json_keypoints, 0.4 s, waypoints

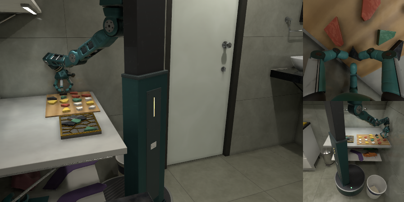R 605 13 28, -6 3 -100, 16 99 2, 29, tips 0 -23 137, 20 11 137, -20 12 137. Base. Camera -887 925 470, 59 -75 -29, -78 -62 1
{"arm": {"points": [612.2, 9.9, 147.5, 601.6, -11.0, 27.2, 609.3, 37.5, 28.2], "thumb": [0.0, -22.8, 137.1], "index": [19.6, 11.3, 136.6], "middle": [-20.0, 11.6, 136.8]}, "base": [0.0, 0.0, 0.000]}

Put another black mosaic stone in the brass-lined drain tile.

{"arm": {"points": [602.1, 12.7, 136.1, 598.3, -10.0, 16.1, 605.9, 35.1, 16.0], "thumb": [0.0, -19.9, 137.1], "index": [16.6, 10.3, 136.6], "middle": [-17.0, 9.6, 136.8]}}
